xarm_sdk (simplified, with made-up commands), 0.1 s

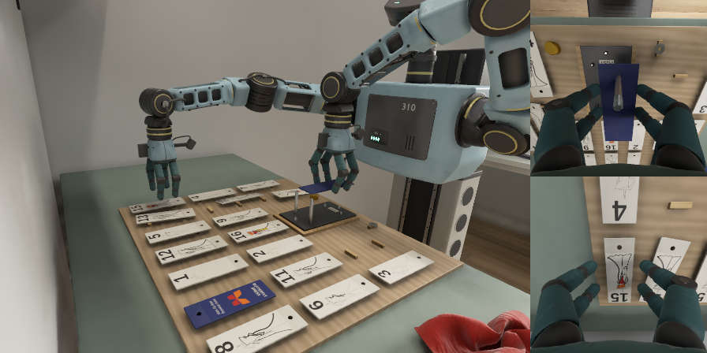R 638 -286 60, 0 0 -100, -2 100 0, 55, tips 19 -36 131, 19 36 131, -19 36 131, -19 -35 131. L 310 -13 110, 0 1 -100, -1 100 1, 44, tips 19 30 131, 19 -30 131, -19 -30 131, -19 30 131. Base. Camera 837 515 357, -51 -80 -31, -85 53 3
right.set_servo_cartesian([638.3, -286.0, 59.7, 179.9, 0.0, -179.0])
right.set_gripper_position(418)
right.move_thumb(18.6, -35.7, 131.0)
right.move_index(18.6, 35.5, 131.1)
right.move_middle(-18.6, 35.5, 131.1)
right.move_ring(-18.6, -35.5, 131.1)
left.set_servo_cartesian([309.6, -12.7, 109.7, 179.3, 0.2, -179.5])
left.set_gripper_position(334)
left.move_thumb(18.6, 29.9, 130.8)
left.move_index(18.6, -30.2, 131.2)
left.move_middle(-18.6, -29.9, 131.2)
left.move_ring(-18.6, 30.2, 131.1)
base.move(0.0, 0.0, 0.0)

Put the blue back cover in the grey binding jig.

right.set_servo_cartesian([638.3, -285.8, 59.6, 180.0, 0.0, -179.0])
right.set_gripper_position(419)
right.move_thumb(18.6, -35.9, 131.0)
right.move_index(18.6, 35.9, 131.1)
right.move_middle(-18.6, 35.9, 131.1)
right.move_ring(-18.6, -35.9, 131.1)
left.set_servo_cartesian([307.6, -37.0, 108.2, 179.9, 0.2, -179.5])
left.set_gripper_position(222)
left.move_thumb(18.6, 25.2, 130.2)
left.move_index(18.6, -22.5, 130.1)
left.move_middle(-18.6, -22.2, 130.1)
left.move_ring(-18.6, 22.8, 130.1)
